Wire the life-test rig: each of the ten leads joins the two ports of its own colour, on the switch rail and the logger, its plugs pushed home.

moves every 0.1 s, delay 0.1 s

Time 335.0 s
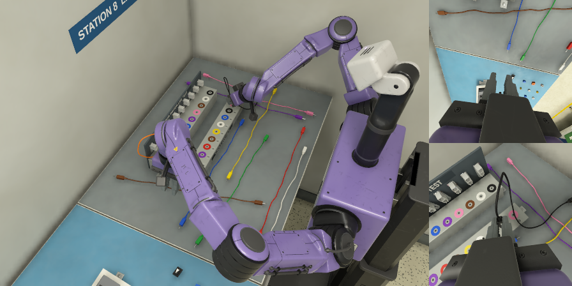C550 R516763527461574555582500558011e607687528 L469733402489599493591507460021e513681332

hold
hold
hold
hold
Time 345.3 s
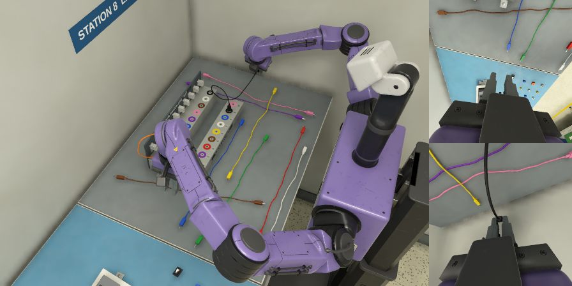C550 R545751564514587547417484554011e621696534 L469733402489599493591507460021e514681332

R471461485485510515500
R468464484485509515500e486488494
R465469484485509515500
R463473485484509515500
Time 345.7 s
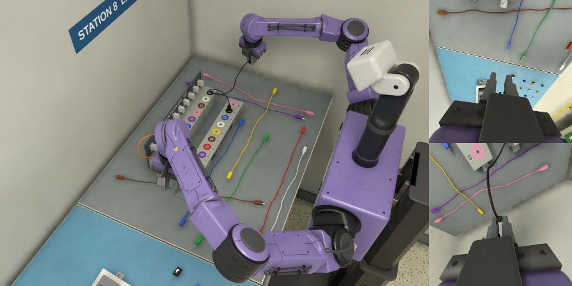C550 R534738559503596529427482566011e616691532 L469733402489599493591507460021e514682332

R460478486484509516500
R458484486484509516500
R457491487485509516500
R457498488485509515500
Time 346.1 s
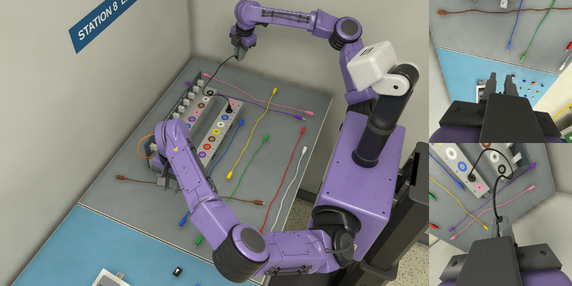C550 R522732555489599513437483576011e610689530 L469733402489599493591507460021e514682332

R458506489485510516500
R459514490485509516500
R463523493485510516500
R467530494485509516500
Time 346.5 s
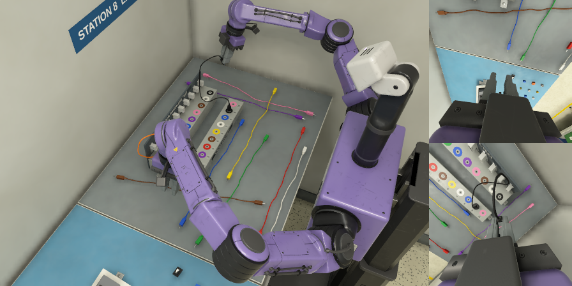C550 R506735550470595496450488586011e603692530 L469733402489599493591507460021e514682332

R474537496485509515500e503527512
R480542498485509515500
R487543500487508513500
R492542501489507511500
